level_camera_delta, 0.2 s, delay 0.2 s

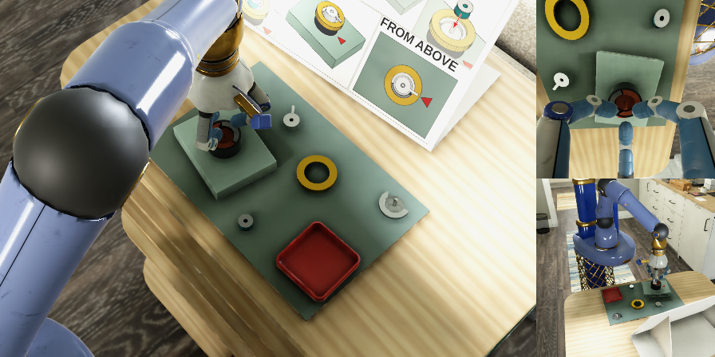R -68 857 564, 0 100 0, -99 0 -16, 21, tips 0 -20 133, 16 9 133, -16 9 133. Base. Camera 933, 0 87 49, 100 0 0

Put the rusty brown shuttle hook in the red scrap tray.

R499513501500500500489t500505500i495497499m506496499 B500500500
